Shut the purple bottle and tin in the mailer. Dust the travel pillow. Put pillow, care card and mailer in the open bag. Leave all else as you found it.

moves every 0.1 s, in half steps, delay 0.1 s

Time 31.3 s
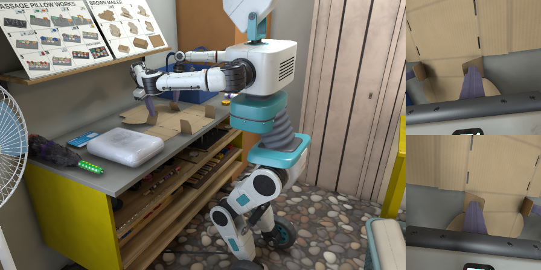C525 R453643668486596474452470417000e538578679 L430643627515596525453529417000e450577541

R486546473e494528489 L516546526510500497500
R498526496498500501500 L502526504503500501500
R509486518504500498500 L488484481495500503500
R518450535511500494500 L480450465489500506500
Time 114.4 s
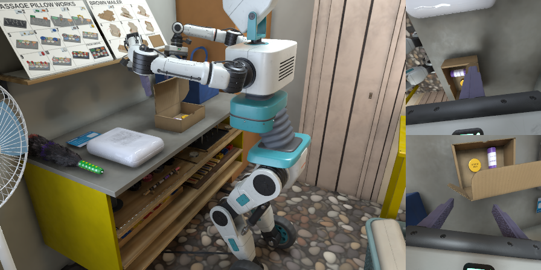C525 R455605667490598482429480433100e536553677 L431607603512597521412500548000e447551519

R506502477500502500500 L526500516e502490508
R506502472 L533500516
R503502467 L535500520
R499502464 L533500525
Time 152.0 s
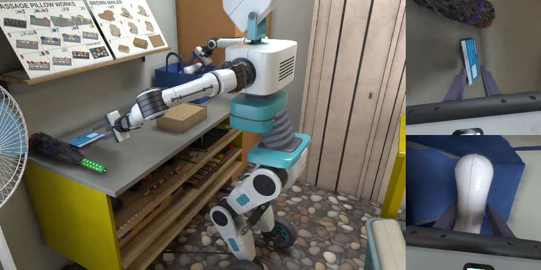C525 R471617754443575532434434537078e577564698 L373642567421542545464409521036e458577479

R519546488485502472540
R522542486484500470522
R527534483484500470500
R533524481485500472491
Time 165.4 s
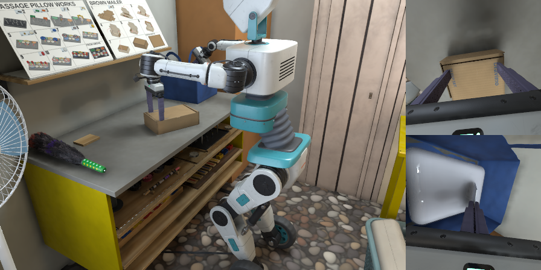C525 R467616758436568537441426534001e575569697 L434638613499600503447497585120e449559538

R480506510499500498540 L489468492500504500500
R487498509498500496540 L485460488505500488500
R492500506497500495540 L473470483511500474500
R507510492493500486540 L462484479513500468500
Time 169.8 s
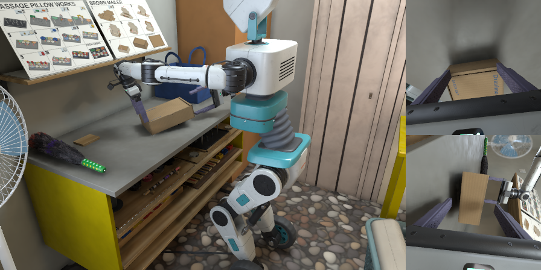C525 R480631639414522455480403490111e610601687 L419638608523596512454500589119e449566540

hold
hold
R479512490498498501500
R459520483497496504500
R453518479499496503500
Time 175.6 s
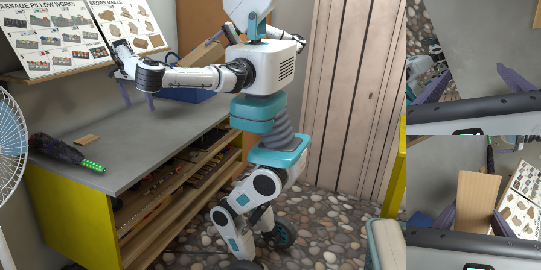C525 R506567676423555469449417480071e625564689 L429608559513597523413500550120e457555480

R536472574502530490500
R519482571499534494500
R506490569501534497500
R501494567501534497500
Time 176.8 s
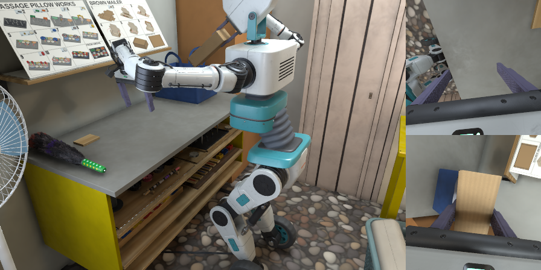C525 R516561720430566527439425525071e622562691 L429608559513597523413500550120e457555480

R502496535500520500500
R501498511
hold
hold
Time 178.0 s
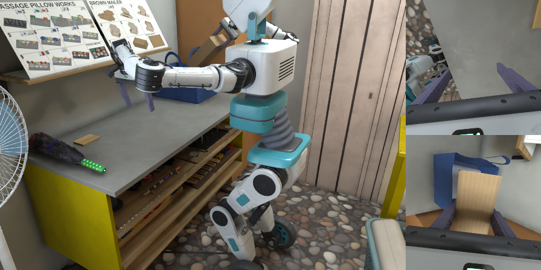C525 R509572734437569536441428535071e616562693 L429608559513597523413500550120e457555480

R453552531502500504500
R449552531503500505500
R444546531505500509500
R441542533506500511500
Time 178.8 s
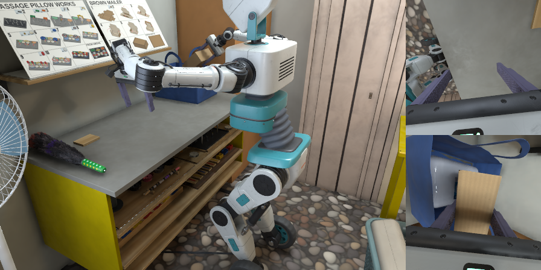C525 R486595748432562539446421530071e602565697 L429608559513597523413500550120e457555480

R459524521504500507500
R465520518505502509500
R469516518505502509500
R470516516504500507500e472502503
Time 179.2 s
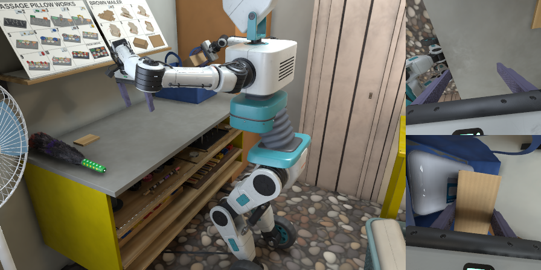C525 R476601754428556541451417528071e594568698 L429608559513597523413500550120e457555480

R470516516503500505500
R468516517504500507500
R476512515504500503514
R487500509
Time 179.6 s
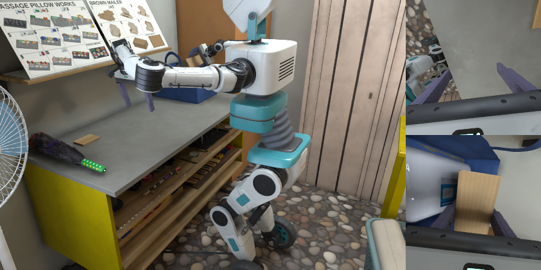C525 R469605758426552542455415527071e588569698 L429608559513597523413500550120e457555480

R493492504500500500533
R496490502499500498500
R495506503495500491522
R491534505487500480500
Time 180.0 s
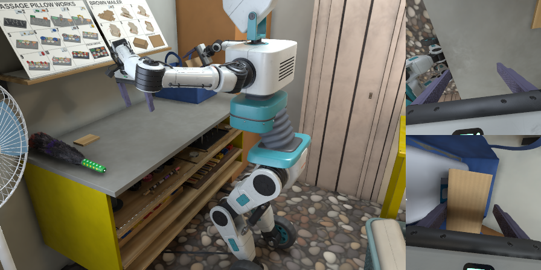C525 R467605759426553542454415526104e585569698 L429608559513597523413500550120e457555480

R491554505484500474503
R494556501487500475500
R505550497488500477500
R516544492488500477500
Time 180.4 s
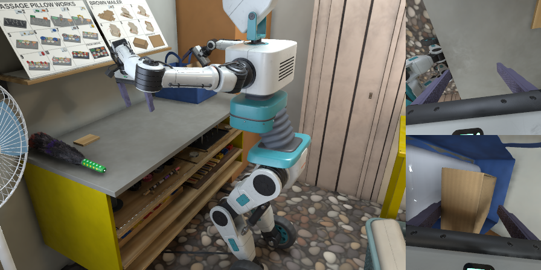C525 R466614760436568536441427534128e573569697 L429608559513597523413500550120e457555480

R525534487487500475500
R534524482486500473500
R536510479487500475500
R536498479488502477500
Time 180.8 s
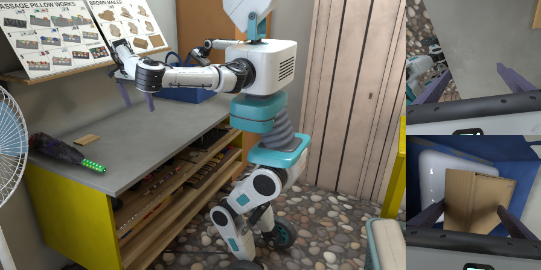C525 R471622757450582528429443540128e566568695 L429608559513597523413500550120e457555480

R531476482492502484500
R525450487497500495500e521468505
R524432490501500502500
R523424488503500505500
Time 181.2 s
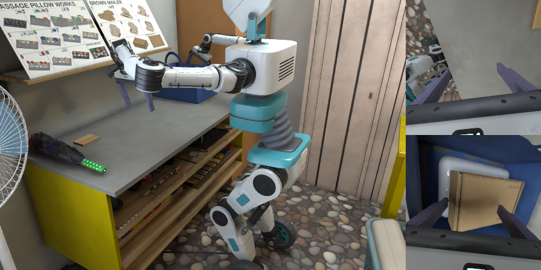C525 R477617753460588524423453544128e567563695 L429608559513597523413500550120e457555480

R524418485505500509500
R529410483506500512500
R539406475506498512500
R545410465505494513500
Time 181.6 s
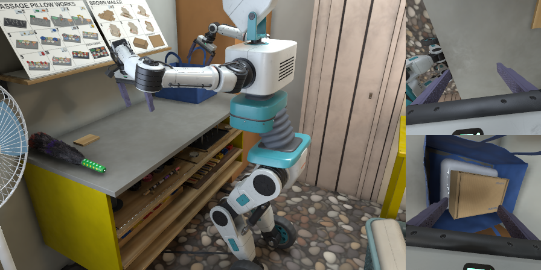C525 R483598750454585527427447542128e579558697 L429608559513597523413500550120e457555480

R549418456505490513500e580488499
R553424450506486512500
R541444458505488509500
R519474481
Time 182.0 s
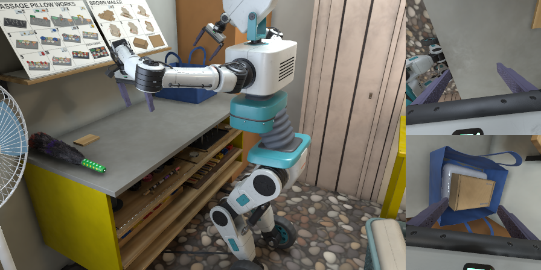C525 R494580741444578528430437534128e597556697 L429608559513597523413500550120e457555480

R503496496498498501500
hold
hold
hold
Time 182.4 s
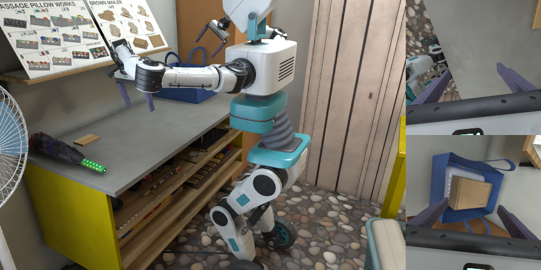C525 R496576738442577527431436532128e600556697 L429608559513597523413500550120e457555480

hold
hold
hold
hold
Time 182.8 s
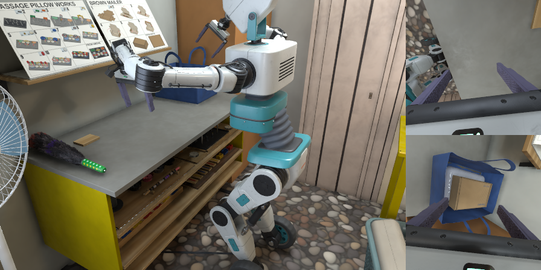C525 R496576738442577527431436532128e600556697 L429608559513597523413500550120e457555480

hold
hold
hold
hold
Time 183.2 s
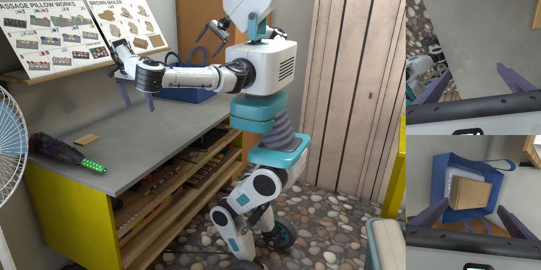C525 R496576738442577527430436532128e600556697 L429608559513597523413500550120e457555480

done
